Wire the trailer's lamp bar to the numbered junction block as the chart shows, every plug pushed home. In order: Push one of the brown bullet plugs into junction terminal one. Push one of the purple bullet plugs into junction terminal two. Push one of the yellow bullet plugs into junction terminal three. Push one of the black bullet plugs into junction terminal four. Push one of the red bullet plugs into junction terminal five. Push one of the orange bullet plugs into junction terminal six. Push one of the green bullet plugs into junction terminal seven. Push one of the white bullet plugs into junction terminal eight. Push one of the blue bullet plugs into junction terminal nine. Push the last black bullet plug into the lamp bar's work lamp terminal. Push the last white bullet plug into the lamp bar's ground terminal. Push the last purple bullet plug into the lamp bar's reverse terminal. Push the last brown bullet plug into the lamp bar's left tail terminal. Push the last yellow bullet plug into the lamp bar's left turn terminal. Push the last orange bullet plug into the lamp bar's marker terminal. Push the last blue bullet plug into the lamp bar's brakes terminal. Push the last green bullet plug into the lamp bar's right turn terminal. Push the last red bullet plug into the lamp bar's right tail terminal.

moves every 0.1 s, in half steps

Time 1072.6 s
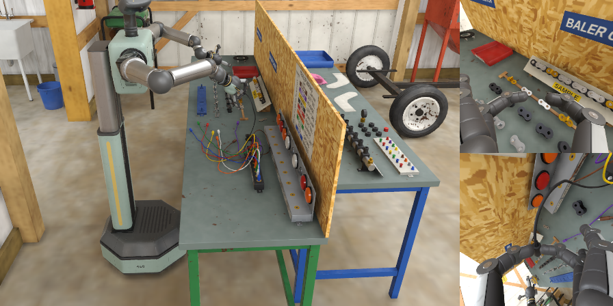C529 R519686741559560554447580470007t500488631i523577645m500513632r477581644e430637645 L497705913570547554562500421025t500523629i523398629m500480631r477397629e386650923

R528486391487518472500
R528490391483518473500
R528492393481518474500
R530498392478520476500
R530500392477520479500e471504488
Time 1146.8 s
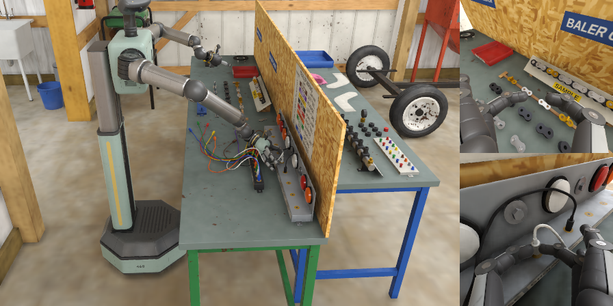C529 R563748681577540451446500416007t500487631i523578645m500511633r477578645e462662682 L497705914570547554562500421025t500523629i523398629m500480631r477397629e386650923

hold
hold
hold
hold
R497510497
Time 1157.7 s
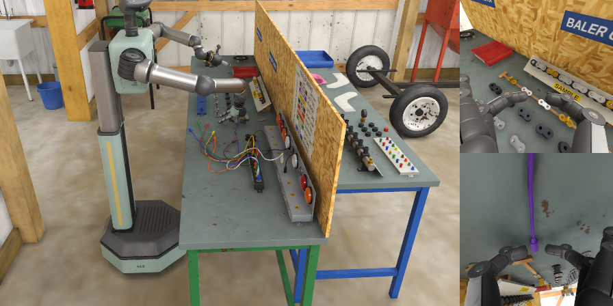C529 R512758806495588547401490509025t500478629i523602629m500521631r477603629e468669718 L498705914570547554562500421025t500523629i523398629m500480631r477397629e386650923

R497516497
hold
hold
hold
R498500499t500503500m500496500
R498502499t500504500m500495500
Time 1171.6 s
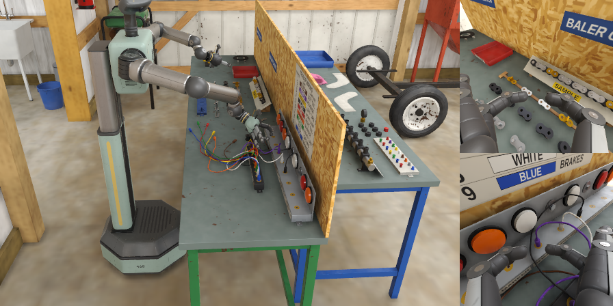C529 R551731710578546457448508415026t500477629i523598633m500521631r477599632e463658682 L497705913570547554562500421025t500523629i523398629m500480631r477397629e386649923

R492448500539498499500r500504496
R495456497539498499500
R497458495538500497500i500506494
R497458497540500495500
R497458497538502495500i500504496
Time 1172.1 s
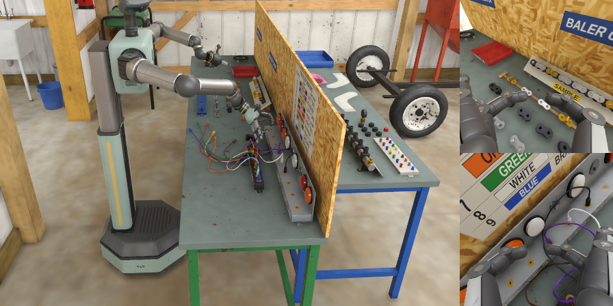C529 R550719710579556477449540424026t500477629i523599632m500521631r477598633e454650666 L497705913570547554562500421025t500523629i523398629m500480631r477397629e386650923

R495460497538504495500i500504496r500504496
R495458497538508495500
R491458496536510498500i500504496
R487458497537510500500
R483460496537510501500r500504496
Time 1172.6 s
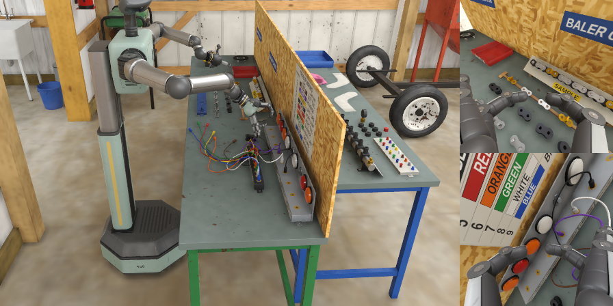C529 R548708710579560491445564446026t500477629i523598633m500521631r477598633e446648657 L497705913570547554562500421025t500523629i523398629m500480631r477397629e386650923

R472466496536510504500
R464476496536510506500i500504496
R460488495537512508500
R458496496535512510500r500504496
R458498496533512511500
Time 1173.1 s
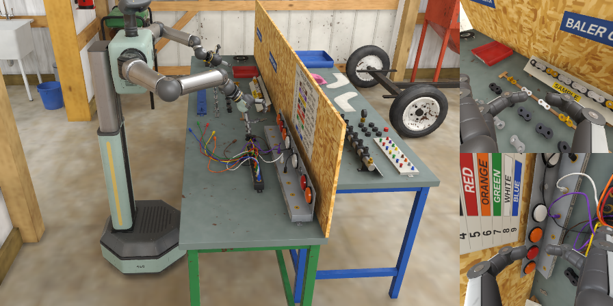C529 R539704709575566504436573477026t500477629i523598633m500521631r477598633e437647649 L497704913570547554562500421025t500523629i523398629m500480631r477397629e386650923

R458498496534512513500i500506494
R456500496532514515500
R456498496532514515500i500504496r500504496
R458498496530514515500i500504496
R458498497530516515500
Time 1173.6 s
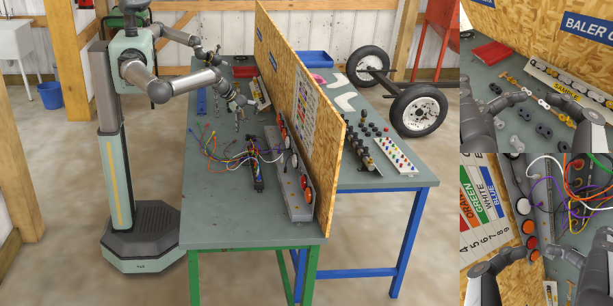C529 R527704709566573516425566508026t500477629i523598633m500521631r477597634e429648643 L497704913570547554562500421025t500523629i523398629m500480631r477397629e386650923

R458500497531516517500i500504496
R458498497529516518500r500504496
R458498496529518518500
R456498496527518518500
R456500496525516521500i500504496
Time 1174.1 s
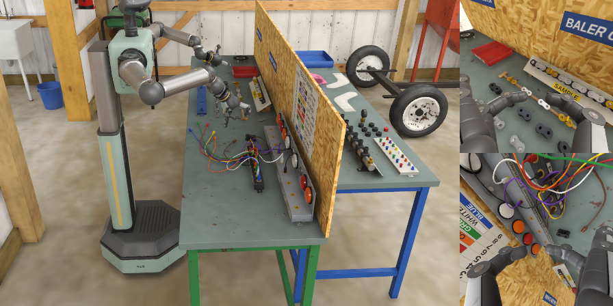C529 R516704708557578526419546536026t500477629i523598633m500521631r477597634e421647639 L497704913570547554562500421025t500523629i523398629m500480631r477397629e386650923

R458502497525518521500r500504497
R463508499522518524500
R469516497519518526500
R479522499515520529500i500504496r500504496
R485528499511520530500e527494510
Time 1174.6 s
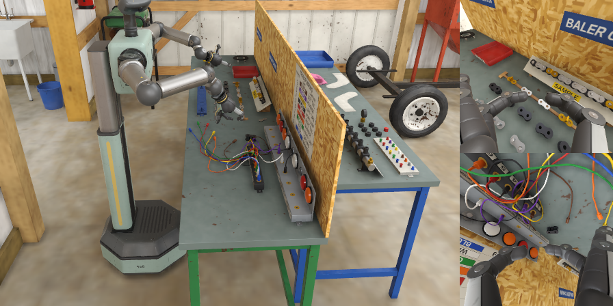C529 R507708708542585532420518557026t500477629i523598633m500521631r477600632e419647638 L497704913570547554562500421025t500523629i523398629m500480631r477397629e386650923

R494532499511520530500r500504497
R498532500513520528500r500503498
R496540499516522525500i500504496r500504497
R498540499517522519500r500501499
R497526497511514510500
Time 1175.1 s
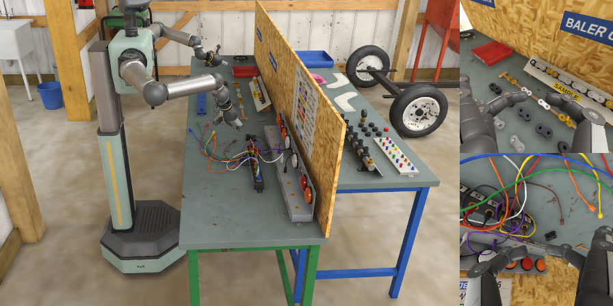C529 R507719708528588538431491572026t500477629i523597634m500521631r477602630e424649641 L498705913570547554562500421025t500523629i523398629m500480631r477397629e386650923

R498508499505504503500
Ri500504496
R498496500500500500500
hold
B500501500
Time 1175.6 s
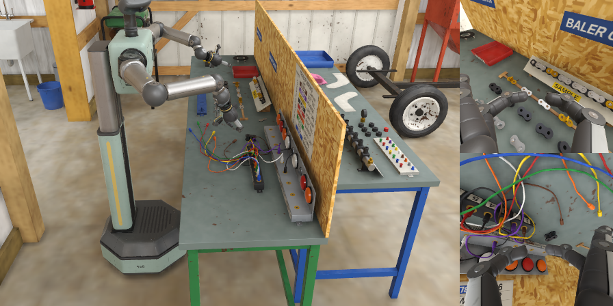C529 R507719708528588538432490572026t500477629i523597634m500521631r477602629e424649641 L497704913570547554562500421025t500523629i523398629m500480631r477397629e386650923

Ri500504497 B500509500
B501523500
B502537500
Ri500504496 B502549500
B502556501
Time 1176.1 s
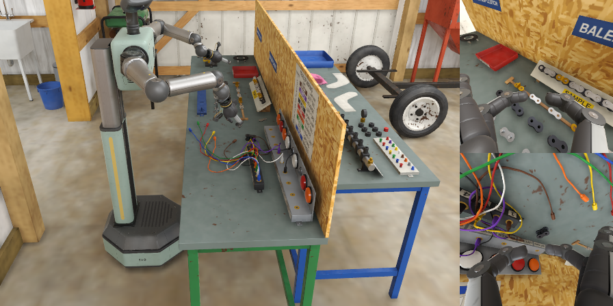C529 R507719725528588539432490572026t500477629i523600632m500521631r477602629e424649656 L497704930570547554562500421025t500523629i523398629m500480631r477397629e385650938

R497496507i500504497 B502556501
Ri500502498 B502550500
Ri500504496 B501541500
Ri500502498 B501527500
B501512500
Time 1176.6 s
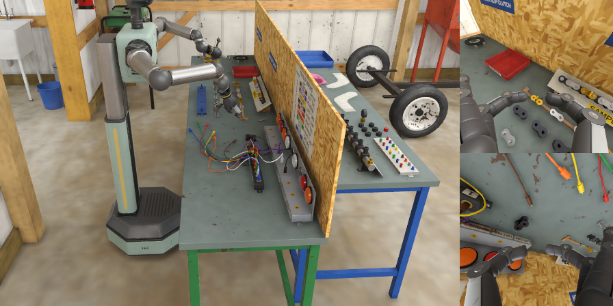C529 R506719749528588538432491572026t500477629i523603629m500521631r477602629e423649681 L497705955570547554562500421025t500523629i523398629m500480631r477397629e385650963

hold
hold
hold
hold
hold
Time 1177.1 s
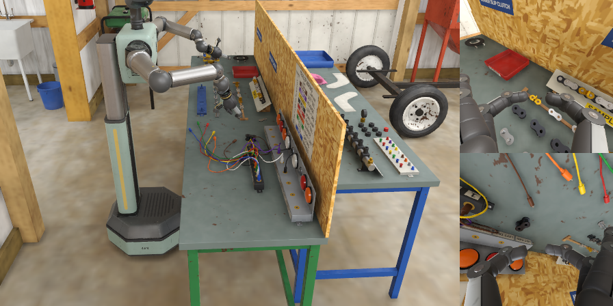C529 R506719748528588538432490572026t500477629i523603629m500521631r477602629e424649681 L497704953570547554562500421025t500523629i523398629m500480631r477397629e385650963

hold
hold
hold
hold
R498520499
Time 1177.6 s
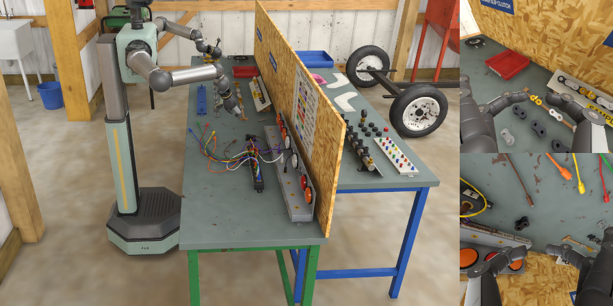C529 R507719748528588538432490572026t500477629i523603629m500521631r477602629e424649681 L497704953570547554562500421025t500523629i523398629m500480631r477397629e385650963

R496544501
R497562503
R498570500
R498572500
R498564500
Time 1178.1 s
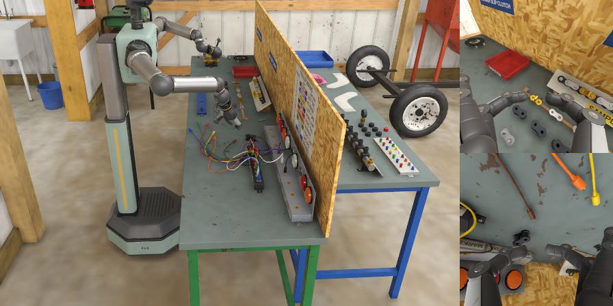C529 R507737749528588538432490572026t500477629i523603629m500521631r477602629e425655682 L497705953570547554562500421025t500523629i523398629m500480631r477397629e385650963

R496552499
R496538499
R496520501
hold
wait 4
R500498500
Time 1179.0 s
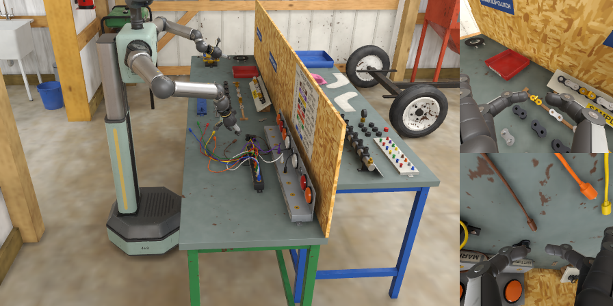C529 R506744749528588538432490572026t500477629i523603629m500521631r477602629e426658683 L497704953570547554562500421025t500523629i523398629m500480631r477397629e385650963

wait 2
R498498500
hold
R498502500
R498520500500498500500
R498542500500494500500
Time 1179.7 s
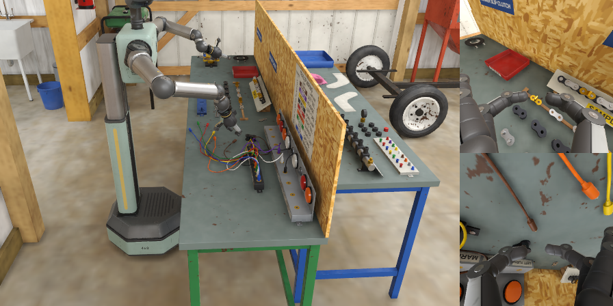C529 R507746749528588539431490572026t500477629i523603629m500521631r477602629e426659683 L497704953570547554562500421025t500523629i523398629m500480631r477397629e385650963

R499554502500494500500
R498552500500494500500
R496544501e511514510
R496530499e510506508
R498514499
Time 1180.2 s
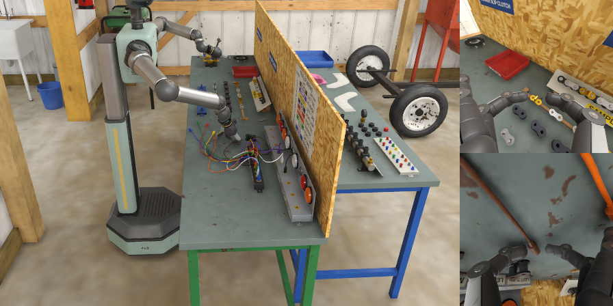C529 R507759749526588540428490569026t500477629i523603629m500521631r477602629e429663686 L497704953570547554562500421025t500523629i523398629m500480631r477397629e385650963

hold
hold
Rt500500501
Rt500501501m500498500
R500502500t500504501m500495500
R500502502m500495500
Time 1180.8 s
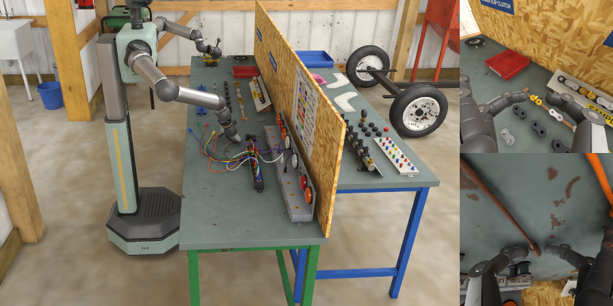C529 R507759749526588540428490569020t500480628i523603629m500518631r477602629e429663686 L497704953570547554562500421025t500523629i523398629m500480631r477397629e385650963

R501502504t500503501m500495500
R503502503t500503501m500495500
R500502502m500495500
Rt500502501m500495500
Rt500500501m500499500
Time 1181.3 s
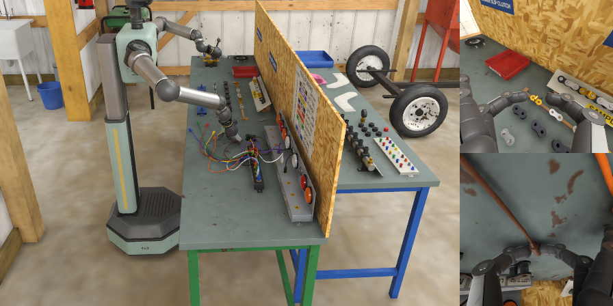C529 R508759750526588540428490569011t500484629i523603629m500512631r477602629e430663687 L497704953570547554562500421025t500523629i523398629m500480631r477397629e385650963

Rt500507496i500497503m500486491r500498502
R498498500t500515490i500494505m500474480r500495504
R498494500t500521484i500494505m500468470r500494505
R498484500t500519486i500494505m500470473r500494505
R498476499t500518489i500494505m500472478r500494505
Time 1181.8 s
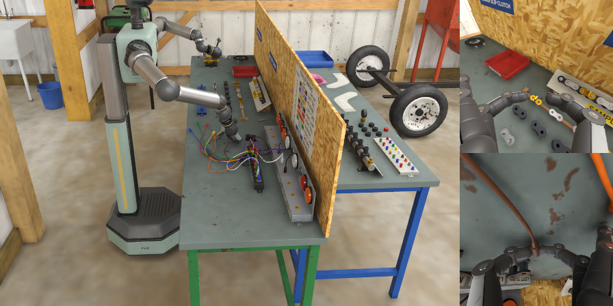C529 R508757750526588540428490569008t500485627i523597634m500511630r477596635e430663686 L497705953570547554562500421025t500523629i523398629m500480631r477397629e385650963

R498466499t500515492i500494505m500476483r500494505
R498458500t500511494i500493505m500480487r500493505
R500452500t500510495i500493504m500482488r500494504
R498452500t500510494i500496503
R498468500i500496502r500497502
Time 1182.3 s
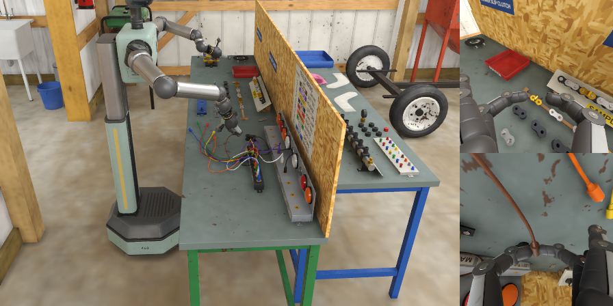C529 R508746750526588540428490569008t500485628i523589640m500511631r477588640e428659684 L497704953570547554562500421025t500523629i523398629m500480631r477397629e385649963

Ri500496502
Ri500499500r500498501
Ri500504497r500500499
hold
Rr500498501
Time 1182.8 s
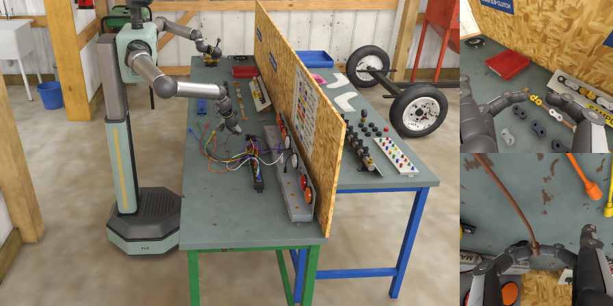C529 R508746750526588540428490569008t500485628i523583644m500511631r477586641e428658684 L497705953570547554562500421025t500523629i523398629m500480631r477397629e385650963

R504488509r500494503
R517472529
R535466553
R548474573r500496502
R554482582497496497500
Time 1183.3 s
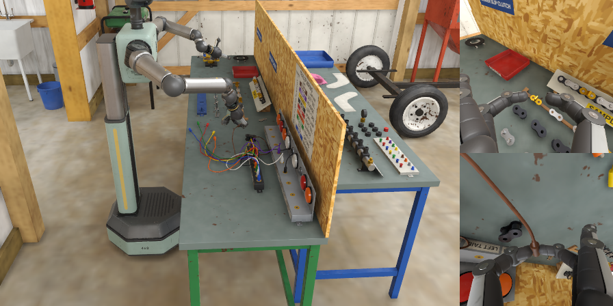C529 R516740762526588540428490569008t500485628i523583644m500511631r477580644e437658690 L497704953570547554562500421025t500523629i523398629m500480631r477397629e385650963

R549492579494490491500e565498557
R543494570492482485500
R534492556490476482500
R524484540491474478500
R514474525494474475500
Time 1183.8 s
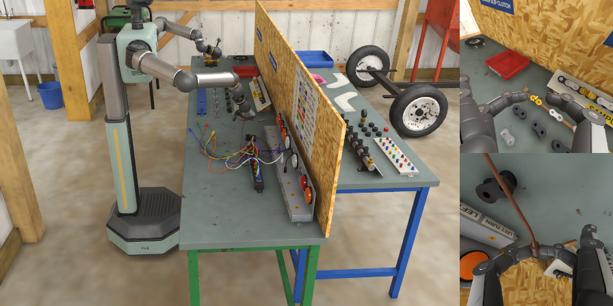C529 R527738778532586538416507554008t500485628i523583644m500511631r477578645e449658702 L497705954570547554562500421025t500523629i523398629m500480631r477397629e385650963

R508466515494474473500
R502462508493476471500
R499460502491478471500
R498460500489478472500
R500458498488480474500
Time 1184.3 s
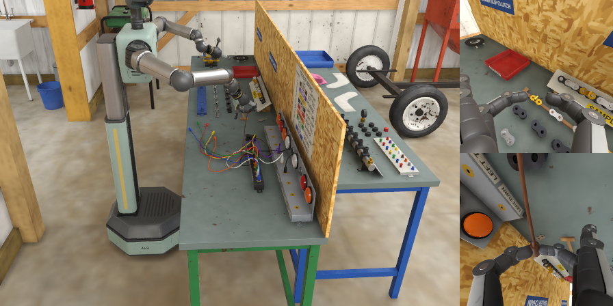C529 R528727780546580540412534533008t500485628i523583644m500511631r477578645e445655697 L497704953570547554562500421025t500523629i523398629m500480631r477397629e385650963

R503456495483480473500
R508458490481482474500
R513466485479486474500
R521472477478488474500
R526486471474490477500
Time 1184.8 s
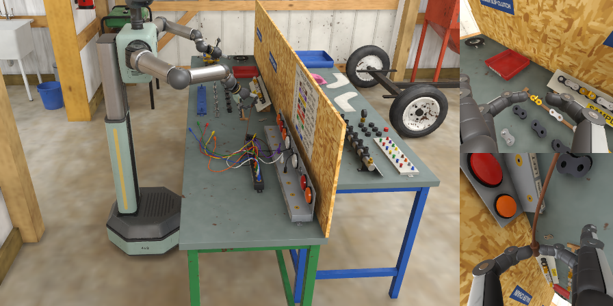C529 R532718776559574532420559511008t500485628i523583644m500511631r477578645e443651694 L497705953570547554562500421025t500523629i523398629m500480631r477397629e385650963

R530494468470490478500
R530498468469492481500
R528498471469492483500
R526498471469492483500
R526498471467492483500e513492513
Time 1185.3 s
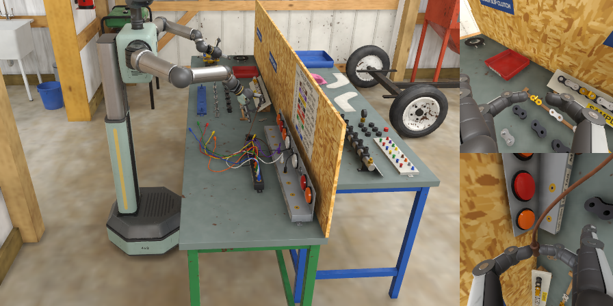C529 R541718767570570516432572485008t500485628i523583644m500511631r477578645e445650696 L497705953570547554562500421025t500523629i523398629m500480631r477397629e385650963

R526498471468494485500e516488517
R527498473468494487500
R527500473466494487500
R527498473464494488500
R526496471465494490500
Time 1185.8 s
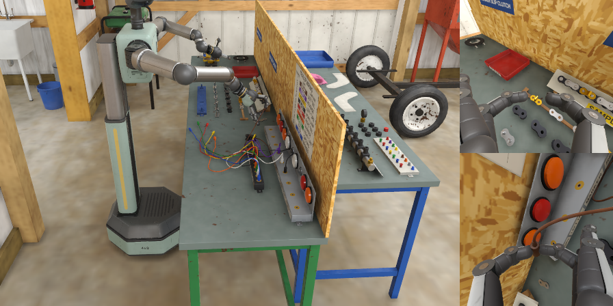C529 R549718759577563499442570458008t500485628i523583644m500511631r477578645e449648700 L497705953570547554562500421025t500523629i523398629m500480631r477397629e385650963

R525498474465496492500
R525498474465498492500
R525498476463498492500
R525500474464498494500
R523506476463498499500
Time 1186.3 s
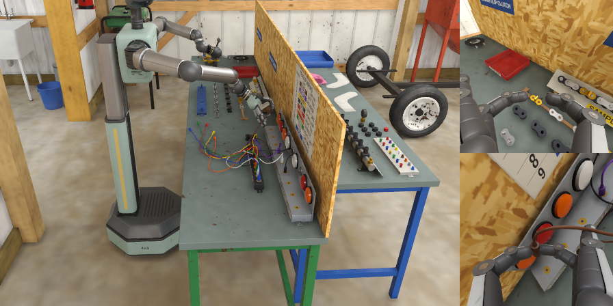C529 R557719752581555481448555435008t500485628i523583644m500511631r477578645e454647707 L497705953570547554562500421025t500523629i523398629m500480631r477397629e385650963

R520514481463500500500t500511494m500480487
R515522486464502502500
R510526489465502506500
R505528495465502508500
R501532498463500509500
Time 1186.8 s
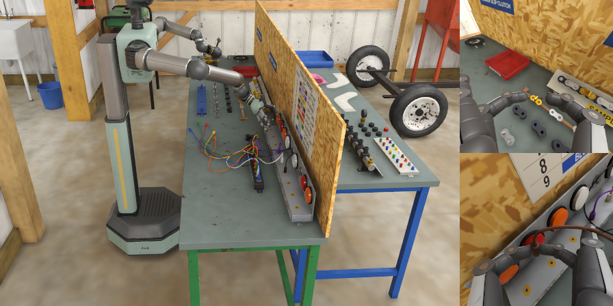C529 R560726749578549463445527421007t500485628i523583644m500511631r477578645e462650719 L497705954570547554562500421025t500523629i523398629m500480631r477397629e385650963

R500536498465498508500
R500542498465498506500
R498548499470496505500
R498550499480496503500
R498540499490496500500
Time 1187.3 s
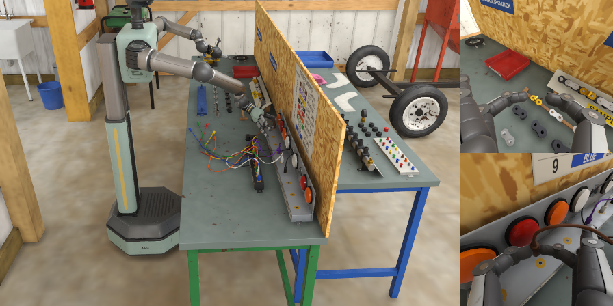C529 R561738749578542453447503415007t500485628i523583644m500511631r477578645e466657732 L497705954570547554562500421025t500523629i523398629m500480631r477397629e385650963

R498518499
R497502497
hold
hold
hold
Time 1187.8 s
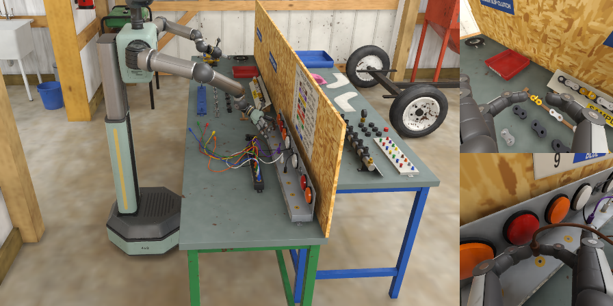C529 R561740749578542453448502415007t500485628i523583644m500511631r477578645e467658733 L497705954570547554562500421025t500523629i523398629m500480631r477397629e385650963

hold
R497500497
hold
hold
R497498497
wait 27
